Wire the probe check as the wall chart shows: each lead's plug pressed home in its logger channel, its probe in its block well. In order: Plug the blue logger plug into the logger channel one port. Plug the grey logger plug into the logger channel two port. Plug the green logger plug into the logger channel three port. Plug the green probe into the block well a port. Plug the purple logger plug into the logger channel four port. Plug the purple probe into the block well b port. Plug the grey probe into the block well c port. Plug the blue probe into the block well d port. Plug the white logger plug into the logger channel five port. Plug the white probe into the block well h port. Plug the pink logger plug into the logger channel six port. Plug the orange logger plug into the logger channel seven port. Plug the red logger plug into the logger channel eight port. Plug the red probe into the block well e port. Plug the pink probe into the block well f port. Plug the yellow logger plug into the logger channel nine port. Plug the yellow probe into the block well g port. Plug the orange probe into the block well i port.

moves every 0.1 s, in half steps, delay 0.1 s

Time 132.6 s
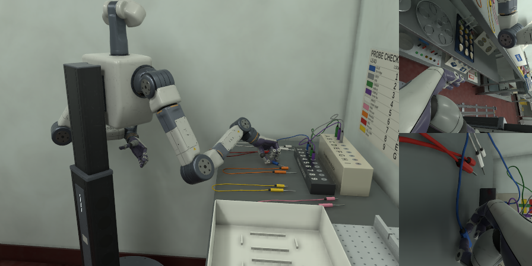C518 R583649594542577452575500566002t518534606i519558608m506544568r490541561l479540554e499630535 L426646612476504403413454520096t515512623i521394624m504394625r487393622l472396602e341628632

R500478500502502499500
R499460503t500509495m500500497r500501497l500501498
R503438512508506499500
R508420527517512500500
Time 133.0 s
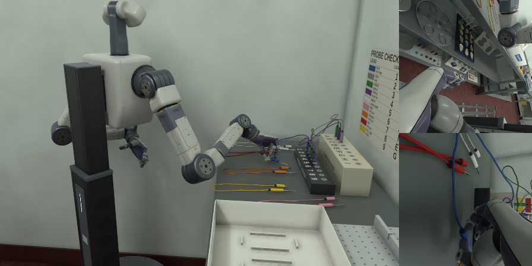C518 R583644594542577452575499566002t518534606i519557608m506544565r490541558l479540552e500630535 L426646612476504403413454520096t515512623i521394624m504394625r487393622l472396602e341628632

R520406541530522499500m500501498r499501499l500501499
R530400555540530499500
R539398551547534499500e545488594
R546396536549536498500
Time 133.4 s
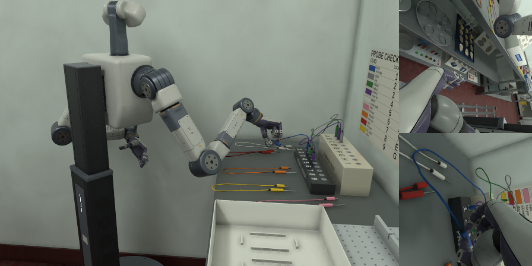C518 R587627603536586464584487552002t518534606i519558608m506544563r490542557l478542551e506630547 L426646612476504403413454520096t515512623i521394624m504394625r487393622l472396602e341628632

R553392509546534497500
R556388484544532498500
R559390464542530497500
R561402453542530497500
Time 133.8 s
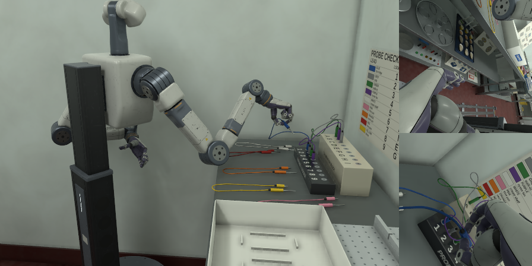C518 R596607605531594484593474526002t518534606i519558608m506545563r490542557l478542551e515624562 L426646612476503403413454520096t515512623i521394624m504394625r487393622l472396602e341628632

R566422444544534498500
R571442440549536498500
R574460437551538497500t502510495i501490494r500501499
R576472436554540496500t502512494i502488493
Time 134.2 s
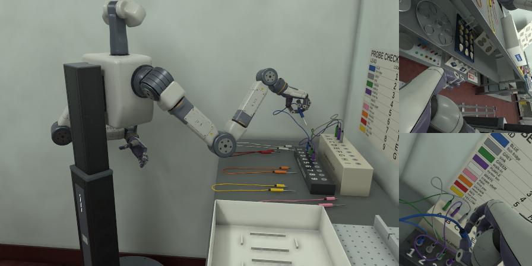C518 R609593595530595506595470496002t518534606i519558608m506545563r490542557l478542551e523617568 L426646612476503403413454520096t515512623i521394624m504394625r487393622l472396602e341628632

R575478434554540496500t502514492i502486491
R576484436555540493500t502516491i501485489
R574484437555540493500t503517490i497484488
R571486440555540493500t504519489i501481486
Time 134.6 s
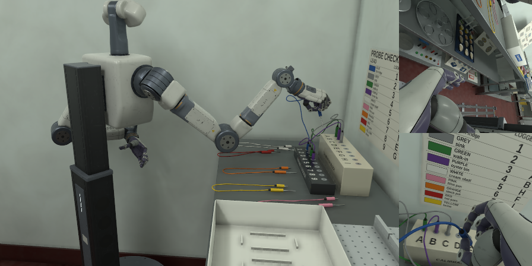C518 R624588584537587532589476462002t517535606i520557608m506545563r490543556l478542551e527613572 L426646612476504403413454520096t515512623i521394624m504394625r487393622l472396602e341628632

R567488441554540494500i503482486
R563496447552536495500t504520488
R554512457543530494500
R542534471533524496500
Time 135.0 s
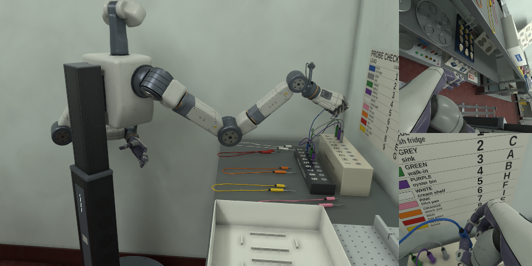C518 R637586574549572550576493436002t518534607i519557608m506545563r490543556l478542551e531607576 L426646612476503403413454520096t515512623i521394624m504394625r487393622l472396602e341628632

R529552482520516496500
R517562493
R509558501t501517490i503486491m500501500
R503544503500502500500t500512493i502490494m500501499r500501499l500501499
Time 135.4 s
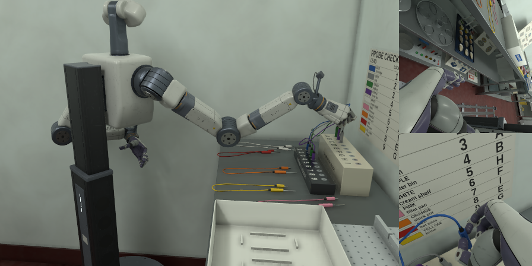C518 R643595571555564554570500429002t520534607i519557607m506545563r490543556l478542551e530608577 L426646612476504403413454520096t515512623i521394624m504394625r487393622l472396602e341628632

R501526502t500509494i502492496
R500512500
R500504500l500500501
hold
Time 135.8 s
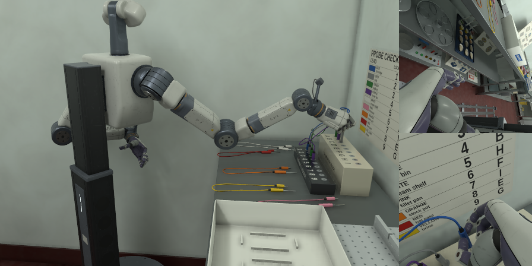C518 R643600572555564553569500428003t519534607i520557608m506546562r490544555l478543550e528610577 L426646612476504403413454520096t515512623i521394624m504394625r487393622l472396602e341628632

hold
hold
hold
hold
hold
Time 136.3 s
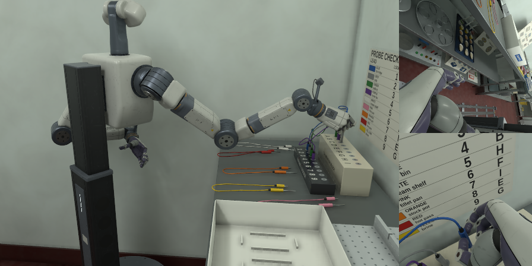C518 R643600572555564553569500428003t519534606i520557608m506546562r490544555l478543551e528610577 L426646612476504403413454520096t515512623i521394624m504394625r487393622l472396602e341628632

hold
hold
hold
R505502507501500497500
R512506515500500496500
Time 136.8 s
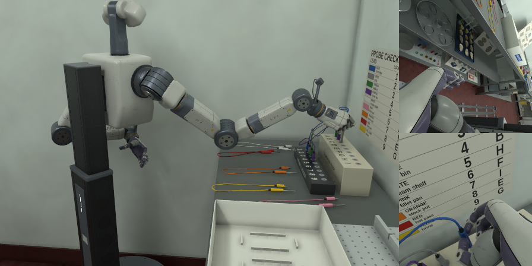C518 R643600572555564553569500428003t519534606i520557608m506546562r490544555l478543551e528610577 L426646612476504403413454520096t515512623i521394624m504394625r487393622l472396602e341628632

R521514526501498491500
R528516532501498487500
R524516529502500489500
R519512521501500491500
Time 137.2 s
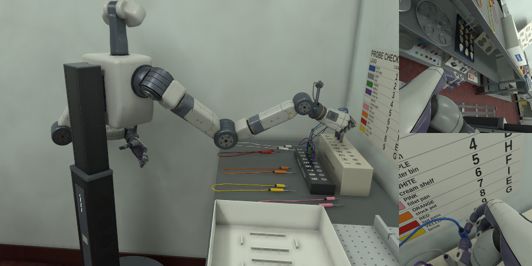C518 R648602577559560554570496429003t519534606i520557608m506546562r490544555l478543551e527610578 L426646612476504403413454520096t515512623i521394624m504394625r487393622l472396602e341628632

R509510512
R504512505501500497500
R501512502
R500512500
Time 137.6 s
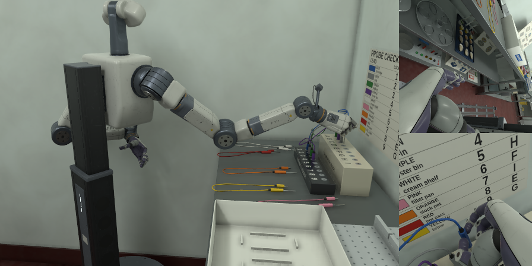C518 R650604579560558554570494429003t519534606i520557608m506546562r490544555l478543551e527611579 L426646612476504403413454520096t515512623i521394624m504394625r487393622l472396602e341628632

R500512500
R499512498
hold
hold
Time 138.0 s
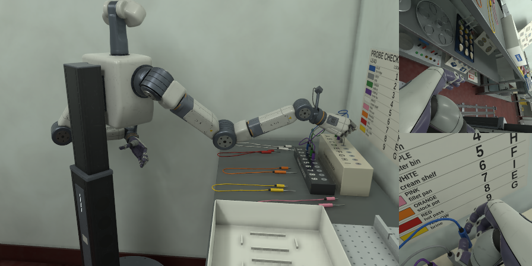C518 R649607579560558554570495428003t519534606i520557608m506546562r490544555l478543551e526611579 L426646612476504403413454520096t515512623i521394624m504394625r487393622l472396602e341628632

hold
R501510502
R501522502
R500530500497500503500
R500528500494500507500
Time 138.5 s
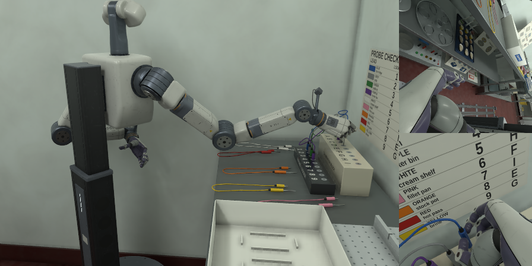C518 R649609579560558554570495428003t519534606i520557608m506546562r490544555l478543551e526612579 L426646612476504403413454520096t515512623i521394624m504394625r487393622l472396602e341628632

R500528500492500507500
R500536500493500509500t500511494i501490494m500500501l501499500
R502536499492502507500t500513493i501488493r500500501
R503538501495502509500t500515492i502486492
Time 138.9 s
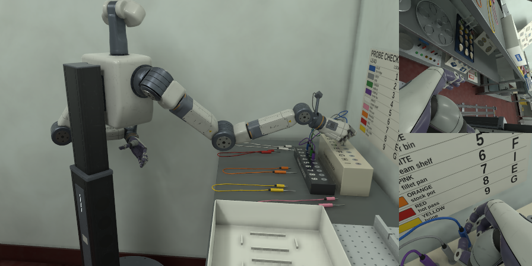C518 R649613579558562552570494429003t520534606i520557608m506546562r490544555l478542551e526612578 L426646612476504403413454520096t515512623i521394624m504394625r487393622l472396602e341627632

R501536504t499517490i501485490
R503534501t500519489i503483489
Rt500520488i504483488
hold
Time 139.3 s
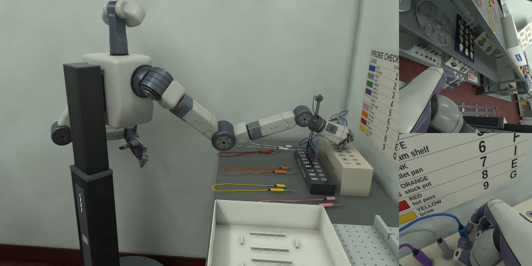C518 R649617579557565550569495428003t521534606i519557608m506546563r490544556l478542551e525613578 L426646612476504403413454520096t515512623i521394624m504394625r487393622l472396602e341628632

Rt499520488
hold
hold
R501510502
R501514502
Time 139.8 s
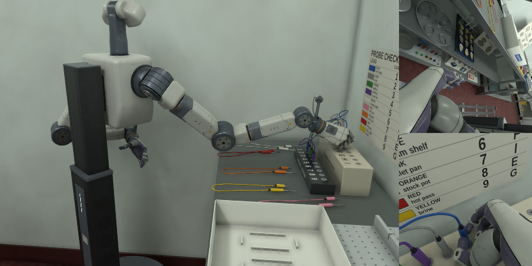C518 R649618579557565550569495428002t521534606i518557608m506546563r490544556l478542551e525613578 L426646612476504403413454520096t515512623i521394624m504394625r487393622l472396602e341628632

R500516500
hold
hold
R501504502t499515491i503486491
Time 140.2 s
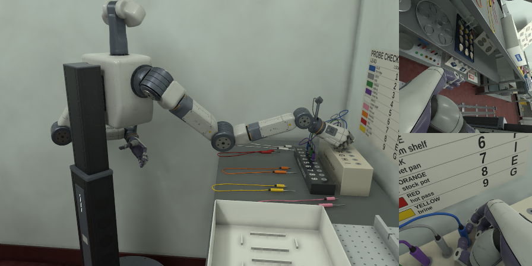C518 R649619579557565550569495428002t521534606i518557608m506546563r490544556l478542551e525613578 L426646612476504403413454520096t515512623i521394624m504394625r487393622l472396602e341628632

R501498502t500505497i501495497
Rt500499500i500501500
Rt500497500i499503500
Rt500494500i499505500
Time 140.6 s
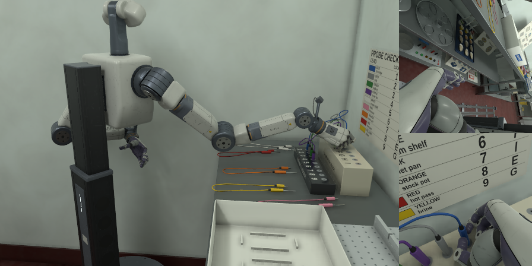C518 R649619579556566550569495428003t521533606i518558607m506546563r490544556l478542551e525613578 L426646612476504403413454520096t515512623i521394624m504394625r487393622l472396602e341628632

Rt498493502i499508500m500499505r500498503l500499504
Rt497497500i499506500m500498507r500499503l500499503
Rm500498507r500498506l501498506
Rm500500506r500499503l500499503
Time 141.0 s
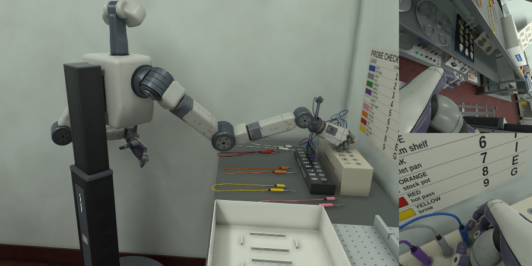C518 R649619579556566550569495428013t519527607i517566608m506544568r490542559l478541554e525613578 L426646612476504403413454520096t515512623i521394624m504394625r487393622l472396602e341628632

R497494497t499501500m500500505l500500503
R493488492i500499500r500500502l500500502
R483476489497498499500
R474466489495494498500r500500502
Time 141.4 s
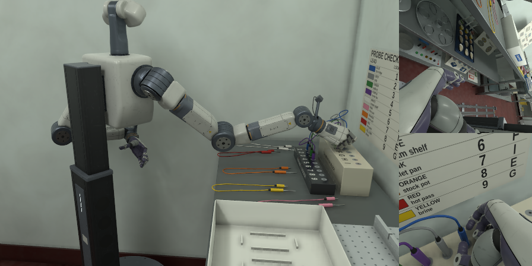C518 R648617578557566550569495428011t518528606i517566608m506543574r490541563l478540558e525613578 L426646612476503403413454520096t515512623i521394624m504394625r487393622l472396602e341628632

R464456495488488496500r500500502l501500501
R453454506481478495500
R447458523471470492500
R444464539463460489500r500499501
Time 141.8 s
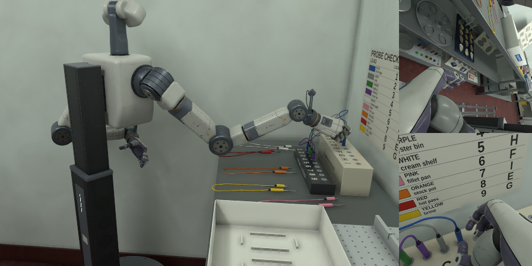C518 R641609578554569549576486436011t518529607i517565608m506543574r490541565l479539559e522616576 L426646612476504403413454520096t515512623i521394624m504394625r487393622l472396602e341628632

R445470552459454488500
R445476558456452487500
R448478559456452485500
R452480559455452483500
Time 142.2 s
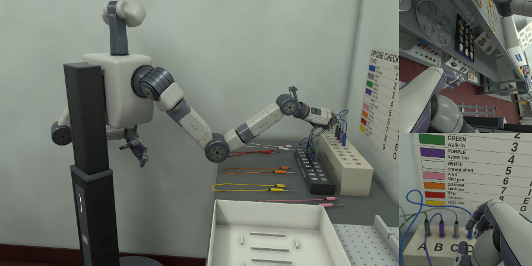C518 R630604587547577543588466467011t518529607i517565608m506543574r490540566l479539559e518622569 L426646612476504403413454520096t515512623i521394624m504394625r487393622l472396602e341628632

R458482557455452483500
R461486558454452481500
R462488558456452481500
R465490559456454481500
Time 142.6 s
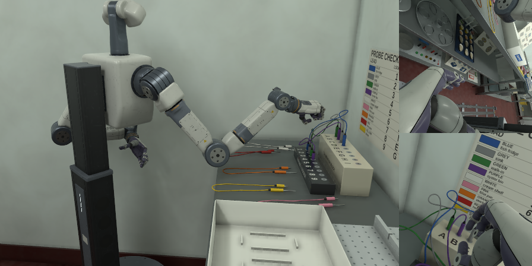C518 R621601597545583533587451507011t518529607i517565608m506543574r490540566l479539559e517623560 L426646612476504403413454520096t515512623i521394624m504394625r487393622l472396602e341628632

R467492558458454480500
R469496559457454478500
R471498557458454476500
R473500558458454476500
